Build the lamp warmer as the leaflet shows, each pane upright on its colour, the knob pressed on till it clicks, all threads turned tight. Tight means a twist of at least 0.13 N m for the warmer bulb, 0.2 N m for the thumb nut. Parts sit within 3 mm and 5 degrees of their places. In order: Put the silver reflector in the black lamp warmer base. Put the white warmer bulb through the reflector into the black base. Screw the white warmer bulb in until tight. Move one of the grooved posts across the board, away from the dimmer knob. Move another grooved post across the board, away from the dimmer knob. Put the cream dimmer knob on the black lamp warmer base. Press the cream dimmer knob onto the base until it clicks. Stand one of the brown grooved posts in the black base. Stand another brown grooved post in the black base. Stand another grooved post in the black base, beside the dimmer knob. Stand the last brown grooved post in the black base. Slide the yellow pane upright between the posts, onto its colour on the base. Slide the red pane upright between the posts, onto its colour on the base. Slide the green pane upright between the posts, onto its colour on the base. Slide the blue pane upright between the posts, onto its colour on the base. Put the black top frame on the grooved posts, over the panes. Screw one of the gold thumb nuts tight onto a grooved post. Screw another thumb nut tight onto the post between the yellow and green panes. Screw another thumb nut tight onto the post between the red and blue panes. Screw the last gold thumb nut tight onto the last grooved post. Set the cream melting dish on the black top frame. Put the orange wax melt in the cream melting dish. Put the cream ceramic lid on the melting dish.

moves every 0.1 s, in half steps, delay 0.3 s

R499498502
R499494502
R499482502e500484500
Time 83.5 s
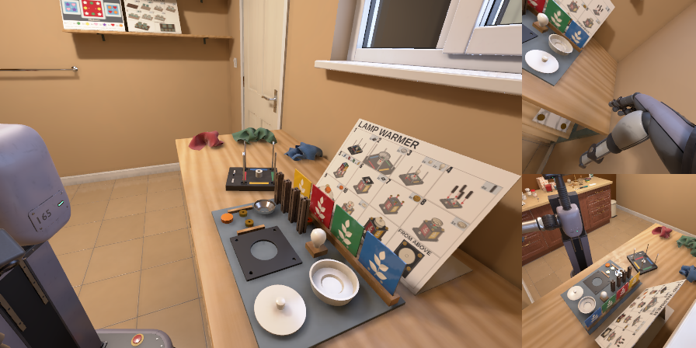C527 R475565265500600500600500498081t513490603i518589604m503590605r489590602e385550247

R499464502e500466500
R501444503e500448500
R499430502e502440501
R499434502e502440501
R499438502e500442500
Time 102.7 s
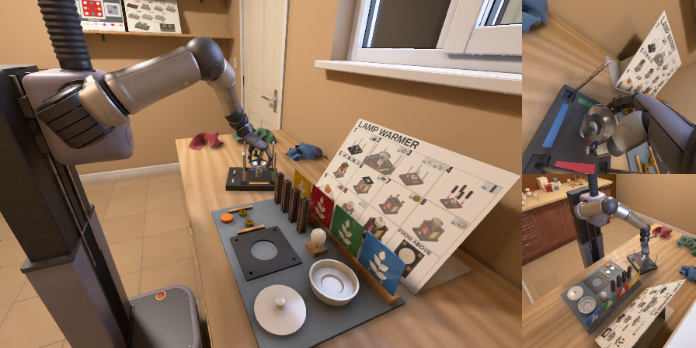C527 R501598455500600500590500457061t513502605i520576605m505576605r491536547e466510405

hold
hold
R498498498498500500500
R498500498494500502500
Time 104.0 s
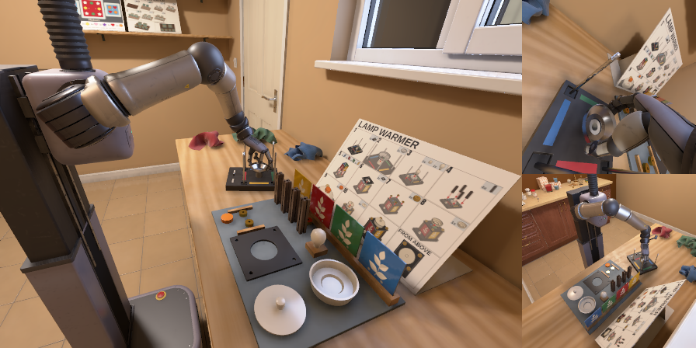C527 R501601454499600497590500457061t513502605i520576605m505576605r491537547e466512407

R498514500
R498514500
R498514500
R498514500
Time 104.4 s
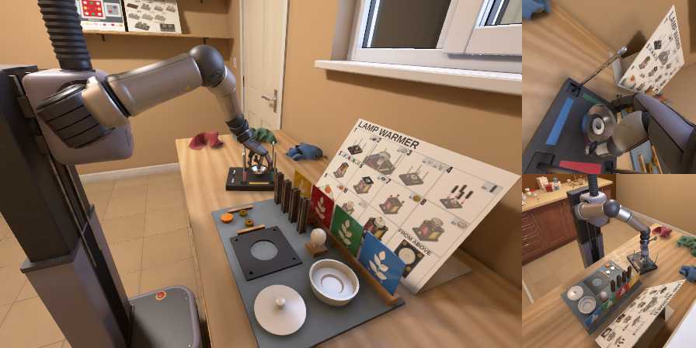C527 R501604454499600497590500457061t513502605i520576605m505576605r491537547e466514407

R498512500
hold
hold
hold
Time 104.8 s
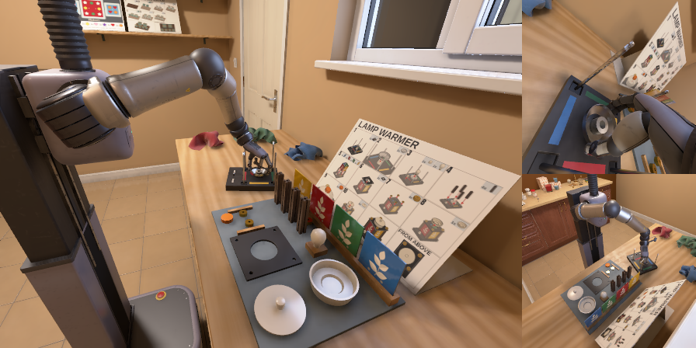C527 R501606454499600497590500457061t513502605i520576605m505576605r491537547e466515408

Rt500507501i500497501m500496500
R500498500t500501500i500499500m500499500
Rt500499500i500501500m500501500
R498494500t500498500i500503500m500503500
R498478500t500497500i500504500m500504500
R498458500t500495500i500506500m500506500r500499501e501476484
R498426500r500499504e498458476
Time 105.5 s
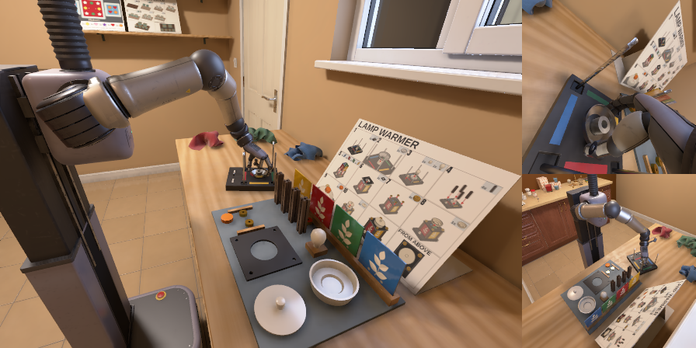C527 R501607454499600497590500457065t513500604i520578605m505577605r491537547e466515408

R500396496r500499504e494440466
R503366486500500502500t499500500r500499505e491420453
R510352469500500504500r500499504e489412433
R523362434503500508500r500499504e499418404
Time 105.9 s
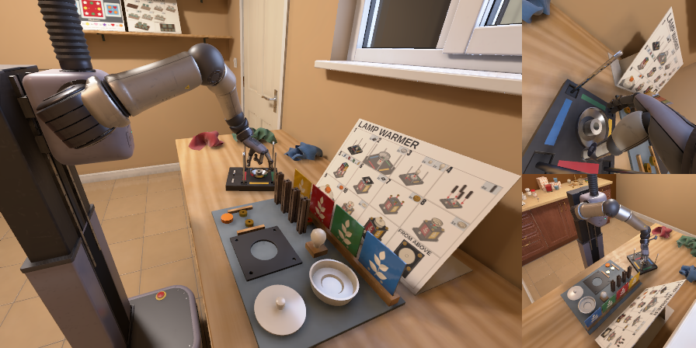C527 R501597454499600497590500457076t513495604i520584605m505583605r491535550e466510405

R539388397503502512500e505432379
R552426364503502516500e514454361
R559458347503502518500e515476354
R560488339505504520500e515496354
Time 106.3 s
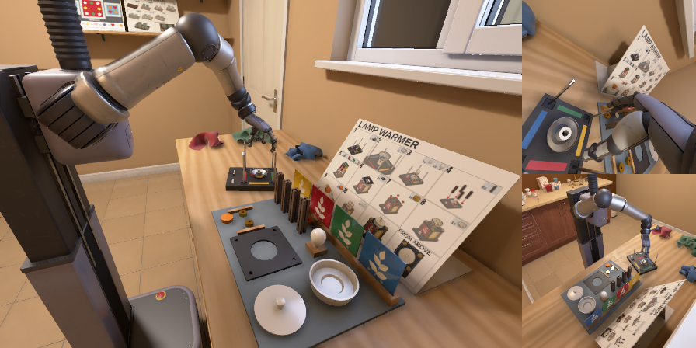C527 R504576446496600498590503457075t513495604i520584605m505583605r492534555e465497392

R562506337505504520500e512512361
R562520337505504520500e506524369
R560528339503502520500e503534379
R561536341503502520500e500540392
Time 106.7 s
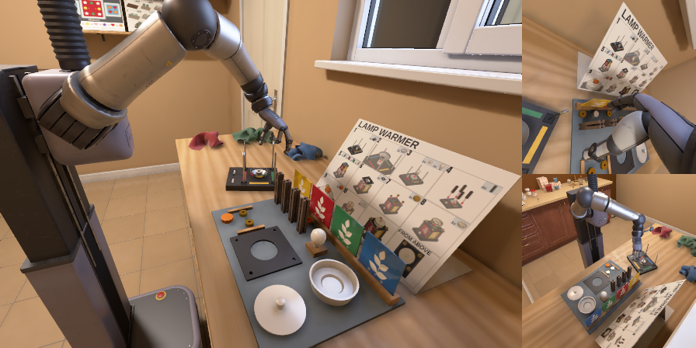C527 R514571421485599501588514455075t512496604i520584605m505583605r492534555e468494368

R561542341503502518500e499546402
R561548341503504518500e498552414
R557550345503504518500e499556428
R552548358503502516500e502554444
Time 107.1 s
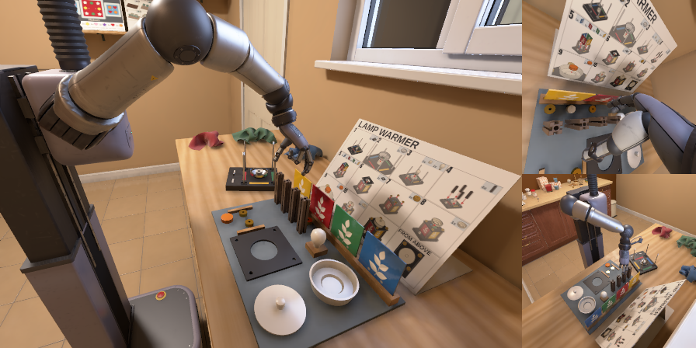C527 R523576395474597504586525455075t512496604i520584605m505583605r492534555e468500350

R547544376503502514500e503550460
R537536403503502510500
R525528428503502508500
R513516459
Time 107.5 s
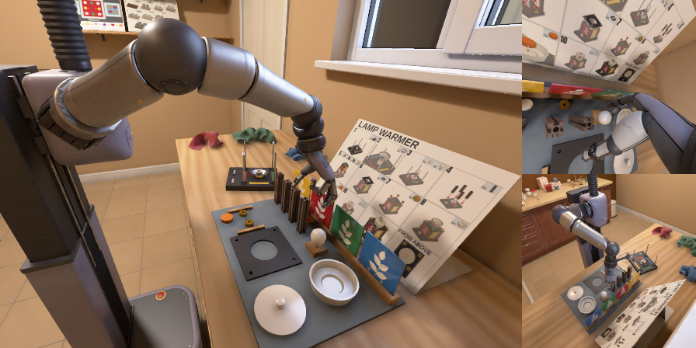C527 R532584372465594507582534454075t512496604i520584605m505583605r492534555e468509340

hold
hold
R500498500
hold
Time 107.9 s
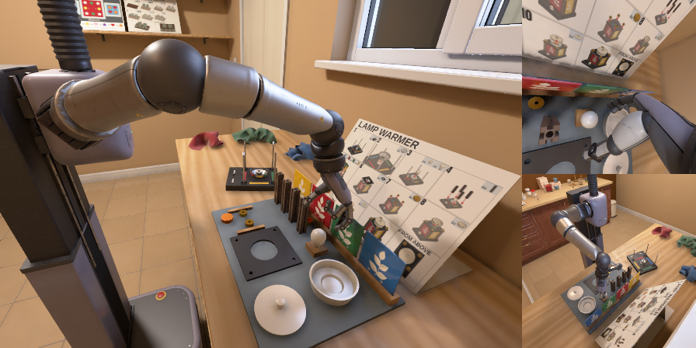C527 R536588362462592508581537454075t512496604i520584605m505583605r492534555e469513338

hold
R498498502
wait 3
R498502502t500504500i500496500m500496500
R498506502t500512500i500488500m500488500
R498510502t500512500i500488500m500488500
R498510500t500501500i500499500m500499500
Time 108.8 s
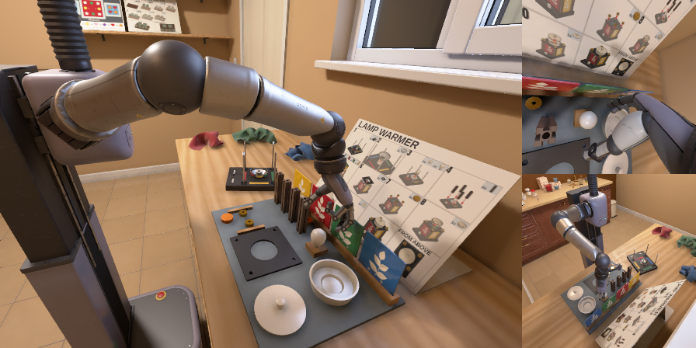C527 R536588362462592508581537454075t513496604i520584605m505583605r492534555e469513338

R498512500t500506500i500497500m500497500r500500499
R496514500t500501500i500499500m500499500r500499500
R496530502t500506500i500496500m500496500r500500499
R496546504t500509499i500495500m500495499r500500498
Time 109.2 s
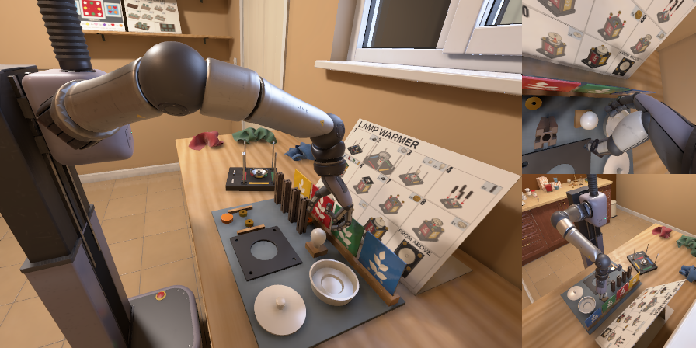C527 R536589362462592508581537454057t513505605i520574606m505574605r492534555e469513338

R498556502t500500499i500499500m500499500r500500501
R498554502t500498500i500500499
R498544502i500501500m500501500
R498532502
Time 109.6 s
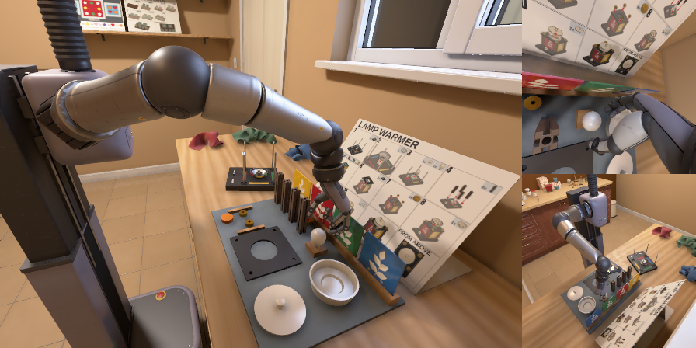C527 R536595362462592508581537454044t513513604i520569606m505569605r492534554e471516339

R498518500
R498508500
hold
hold
